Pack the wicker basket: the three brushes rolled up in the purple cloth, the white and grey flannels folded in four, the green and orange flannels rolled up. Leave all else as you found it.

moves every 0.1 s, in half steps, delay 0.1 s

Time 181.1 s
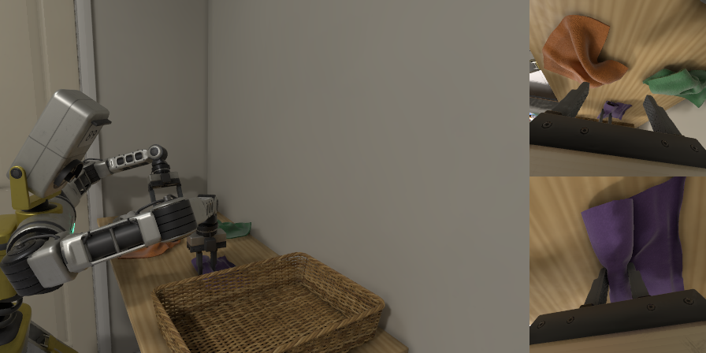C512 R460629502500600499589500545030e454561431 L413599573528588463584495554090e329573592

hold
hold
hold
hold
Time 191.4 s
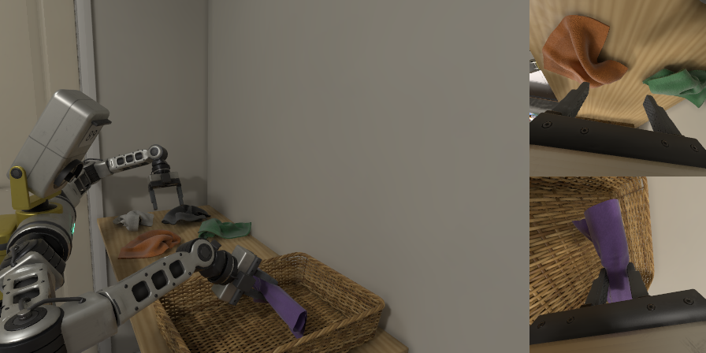C512 R508604436571556542548417529030e425581356 L413599574528588463584496554090e329573592

hold
hold
hold
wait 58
R504508502
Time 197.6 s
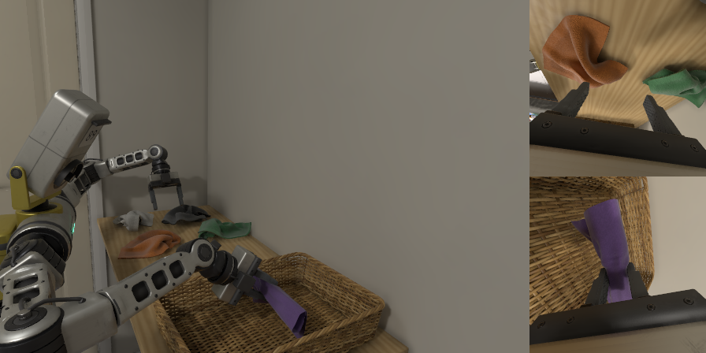C512 R508604436571556542548417529030e425581356 L413599574528588463584496554090e329573592

R509518505
R511522506
R508520507
R508520507502500501500
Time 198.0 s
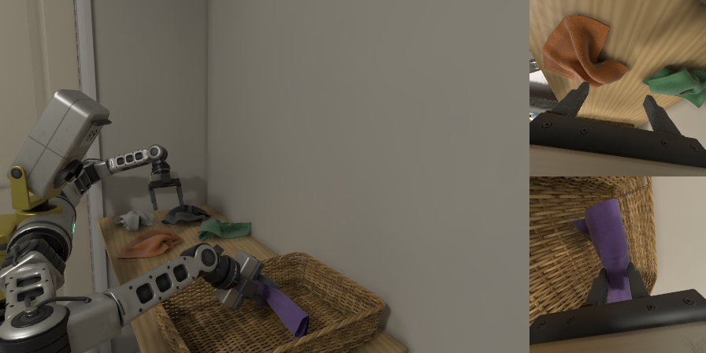C512 R510607437571556542548417529030e426581357 L413599574528588463584496554090e329573592

R510520508
R515518510e514488512
R523514513501500498500e517482514
R525512514
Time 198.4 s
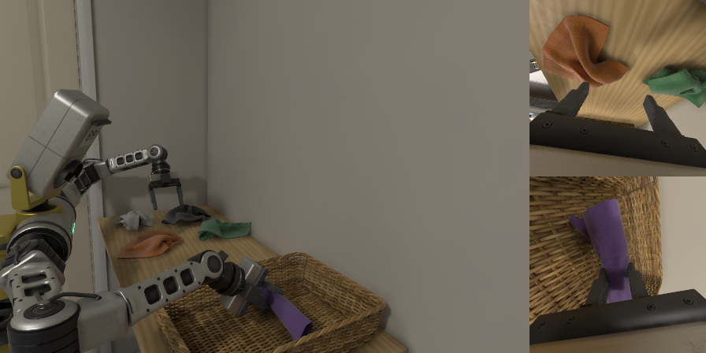C512 R512611439571556543548417528030e428579358 L413599573528588463584495554090e329573592

R525514514502500496500
R525514514
R525514514
R524512515501500498500
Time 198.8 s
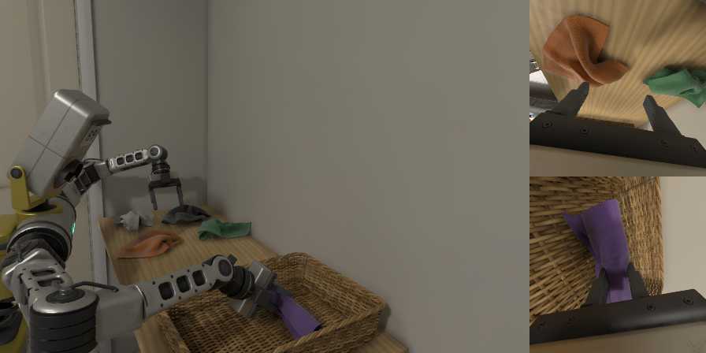C512 R518615442572554543547416528030e432577362 L413599574528588463584495554090e329573592

R524512515502502496500
R525510514
R525508514501500498500
R525508514501500498500
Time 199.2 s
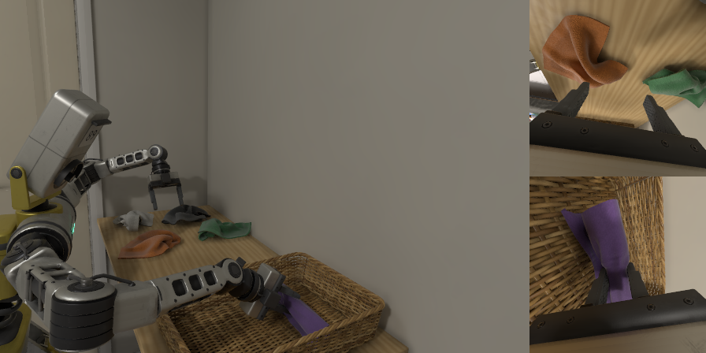C512 R523617445573553543546415526030e437576366 L413599574528588463584496554090e329573592

R525508514502500496500
R524506515
R525506514502500496500
R525506514
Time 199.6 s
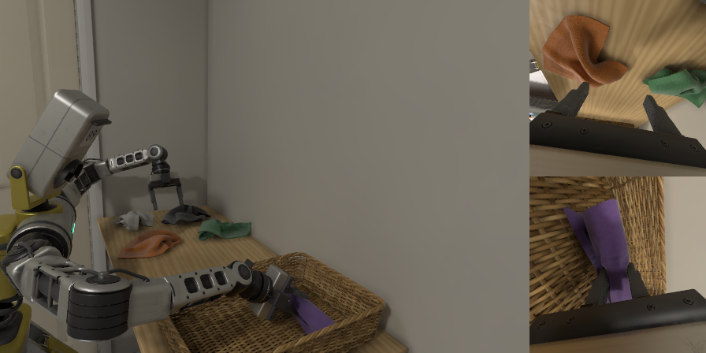C512 R529619448574551544544414526030e441575371 L413599574528588463584495554090e329573592

R523508513
R513504509
hold
R501498498501500498500
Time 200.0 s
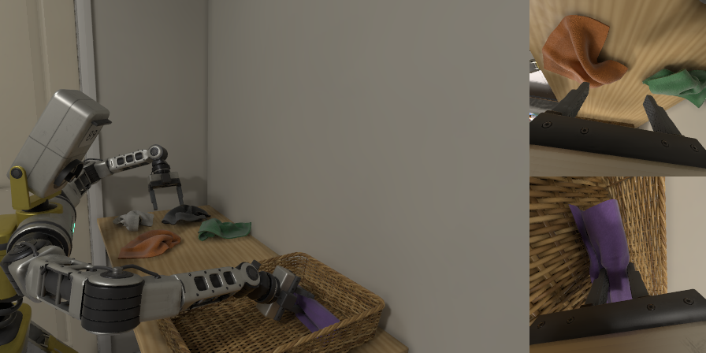C512 R533620451574551544544414525030e444576375 L413599574528588463584496554090e329573592

hold
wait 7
R500500500
R504502502
R509502505
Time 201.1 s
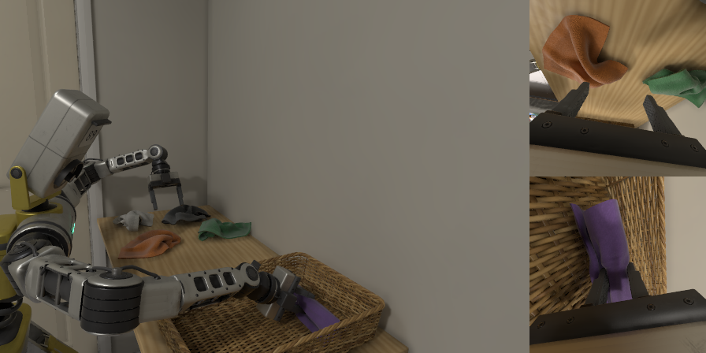C512 R533620451574550544543413525030e444576375 L413599574528588463584496554090e329573592

R510502508501500498500
R510502508
R511500506501500498500
R511500506499500497500
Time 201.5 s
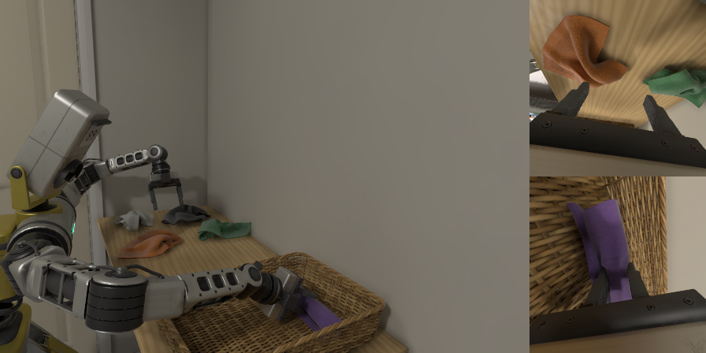C512 R534621452575549545543413525030e445576376 L413599574528588463584496554090e329573592

R509502505
R509504505501500498500
R509502505
R511502506502500496500
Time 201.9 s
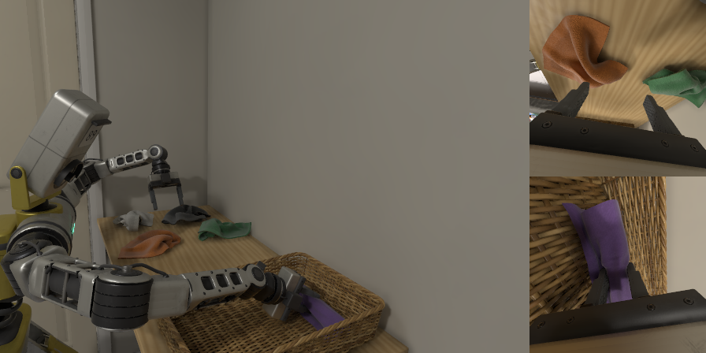C512 R537621453575549545542413525030e447576378 L413599574528588463584496554090e329573592

R511502506e506498510
R509502505
R507500504
R507502504
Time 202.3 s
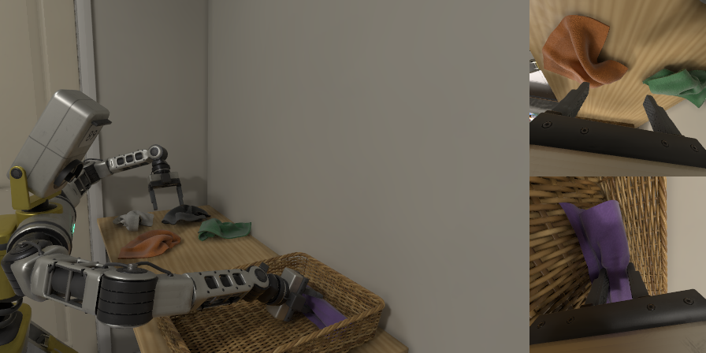C512 R539622454576547545541412524030e448576380 L413599574528588463584496554090e329573592

R507504504
R505504503
R505504503
R507506504
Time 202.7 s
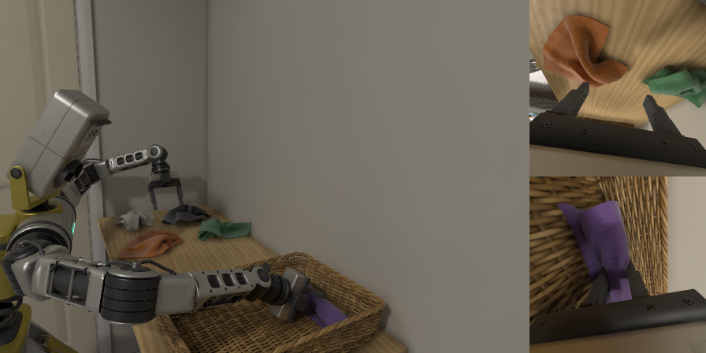C512 R540622455576547545540412524030e449576382 L413599574528588463584495554090e329573592

R507508504
R500500500500500500500
R496502498
hold
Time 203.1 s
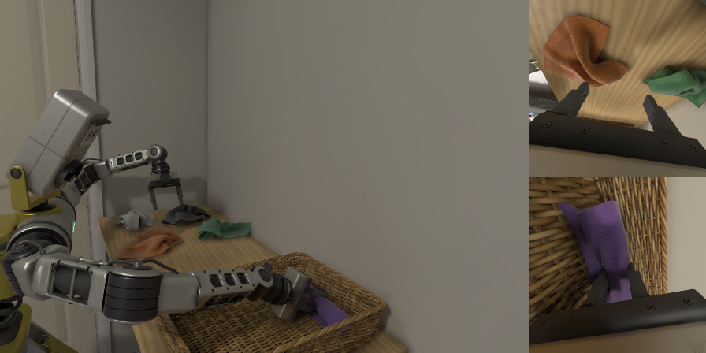C512 R541622456576547545540412524030e449577383 L413599574528588463584495554090e329573592

hold
hold
hold
hold
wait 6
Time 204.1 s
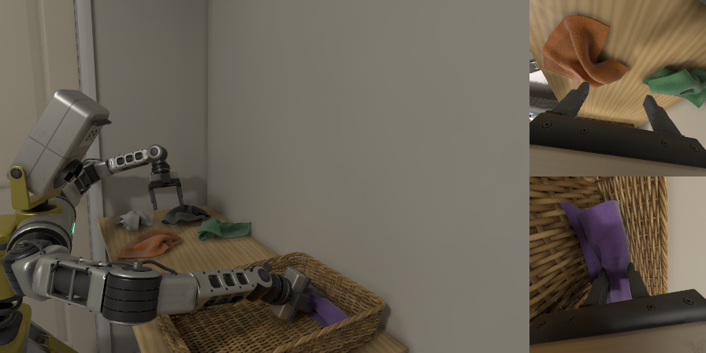C512 R541622456576547545540412524030e449577382 L413599574528588463584495554090e329573592

hold
hold
hold
hold
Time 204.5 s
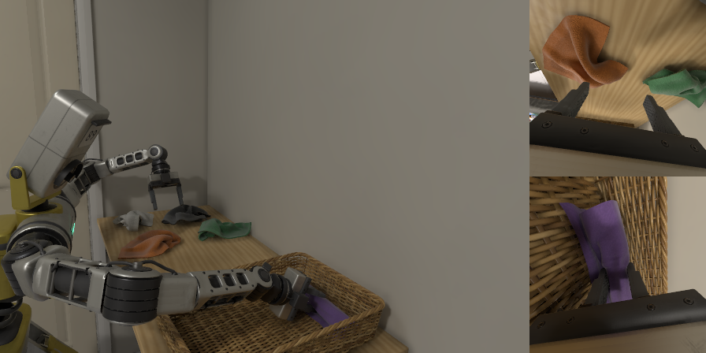C512 R541622456576547545540412524030e449577382 L413599574528588463584495554090e329573592

R501504498
R501508498499500502490
R502496501501500498490
R500496500500500500491
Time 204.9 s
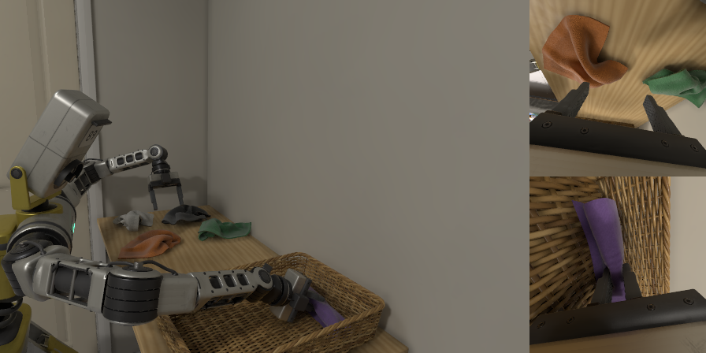C512 R541623455576547545540412524016e449577382 L413599574528588463584496554090e329573592

R500500500500500500492
R500498500500500500492
R500500500500500500492
hold
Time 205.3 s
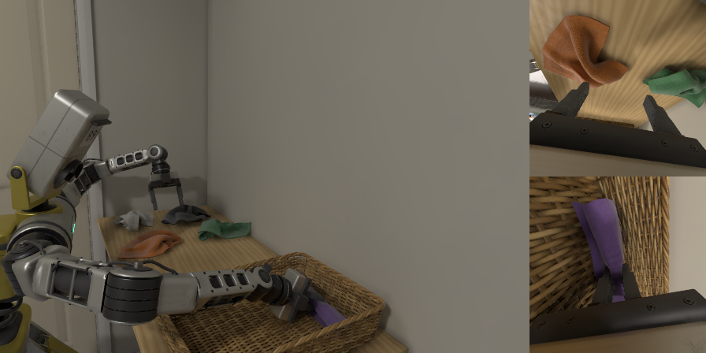C512 R541623455576547545540412524016e449577382 L413599574528588463584496554090e329573592

hold
R500498500500500500520 L498498504503504499497
R502496501500500500526 L493498508504506500495
R504492502 L492498510506508501500
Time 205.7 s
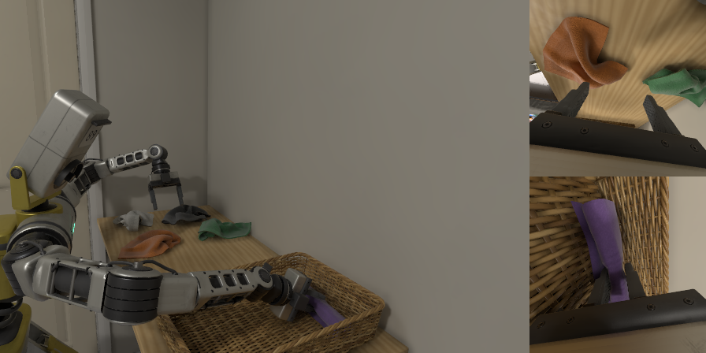C512 R541621456576546545540411524038e449577382 L413599574528589463585495552090e329573592

R502504501499500502506 L492498510506508501500
R502500501 L492496510504508500500
R503502499499500502507 L492498510504506500495
R504500500 L494498511507506499500
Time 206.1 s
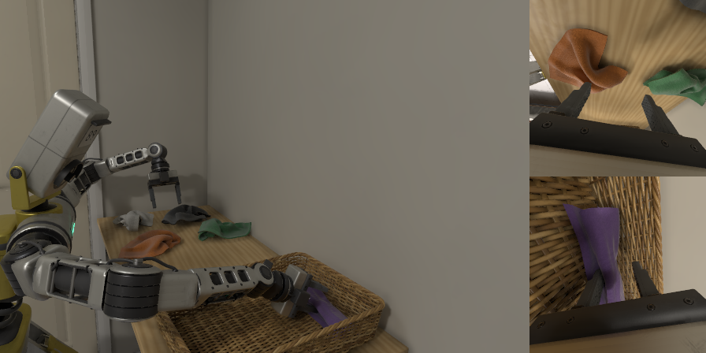C512 R542620456576546545540411524053e449576383 L411598576525590465588493547080e329573592

R501502498 L492496510507508499480
R496500495 L490498510507512499500
R488500493 L489498512509516500500
R484498491 L489498512511518501500
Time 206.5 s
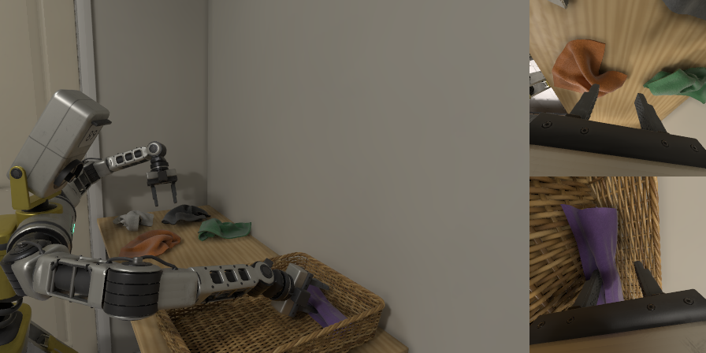C512 R541620455576547545540412524054e449575383 L409598578523592468591490540060e329573592

R486498492 L489498512510518499500
R486498492 L486500513510516499500
R484498491 L486500513512516500500
R484498491 L489500512512518500500
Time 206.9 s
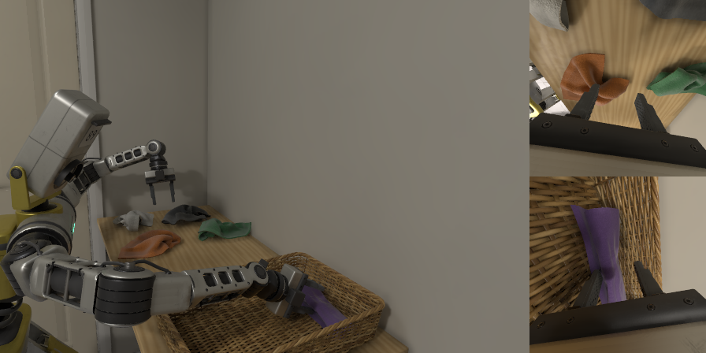C512 R538619454576547545540412524054e447575379 L406598581520594473596487526060e328573592

R487496491 L488500514509518500480
R488490493 L485500515509518500500
R486486492 L484500516511520501500
R486486492 L484500516511520501500
